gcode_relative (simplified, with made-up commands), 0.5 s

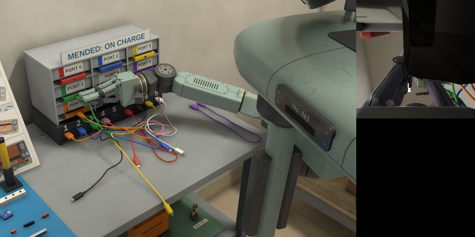R 701 359 140, -21 98 -3, 1 -3 -100, 7. Base. Camera -392 491 737, 80 -29 -52, -33 -94 2

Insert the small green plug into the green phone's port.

G91 G1 X-4.3 Y-2.0 Z-0.5 A-0.4 B0.0 C1.3 S0.0
M100 (base) -0.3 -0.2 0.0
